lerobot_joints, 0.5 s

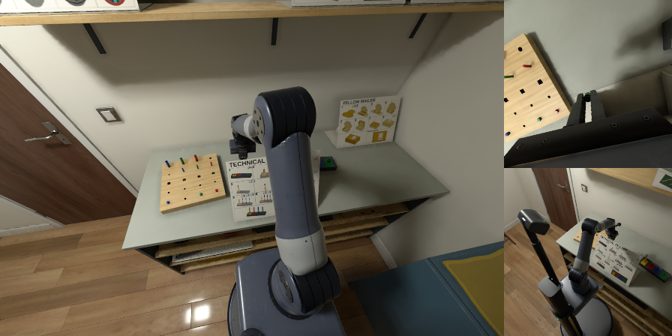R joints -11 42 78 -2 51 14, 584 90 1007, 16 0 -99, -4 -100 0, 12. Torso joints 576. Base. Head -9 49. Camera 18 141 1598, 64 -11 -76, -16 -99 0
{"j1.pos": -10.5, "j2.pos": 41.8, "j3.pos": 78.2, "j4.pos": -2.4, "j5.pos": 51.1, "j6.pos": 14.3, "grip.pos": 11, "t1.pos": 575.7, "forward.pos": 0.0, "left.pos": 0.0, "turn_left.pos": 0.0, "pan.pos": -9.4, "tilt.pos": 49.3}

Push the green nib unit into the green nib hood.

{"j1.pos": 3.8, "j2.pos": 42.1, "j3.pos": 77.8, "j4.pos": -0.6, "j5.pos": 50.9, "j6.pos": 0.0, "grip.pos": 0, "t1.pos": 575.7, "forward.pos": 0.0, "left.pos": 0.0, "turn_left.pos": 0.0, "pan.pos": -9.4, "tilt.pos": 49.3}
